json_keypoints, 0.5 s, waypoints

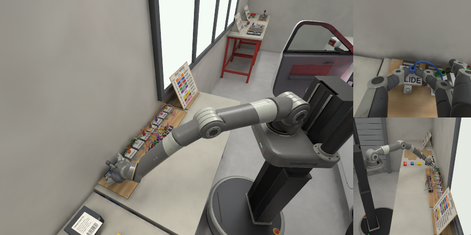R 922 101 70, 67 -37 -64, -35 -92 16, 12, tips 0 -19 175, 30 99 174, 0 16 177, -30 99 174. Base. Camera 528 639 951, 4 -76 -65, -100 -4 -1
{"arm": {"points": [841.1, 145.7, 147.2, 927.4, 115.7, 67.8, 916.3, 86.6, 73.0], "thumb": [0.0, -18.7, 175.2], "index": [30.3, 98.6, 174.2], "middle": [0.0, 16.2, 177.3], "ring": [-30.3, 99.0, 174.3]}, "base": [0.0, 0.0, 0.000]}

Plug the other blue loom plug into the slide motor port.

{"arm": {"points": [812.9, 168.4, 164.2, 899.0, 136.5, 83.7, 878.8, 96.2, 91.0], "thumb": [0.0, -25.3, 176.3], "index": [30.3, 125.3, 156.4], "middle": [0.0, 23.0, 178.6], "ring": [-30.3, 124.3, 156.7]}, "base": [-0.1, 0.0, 0.000]}
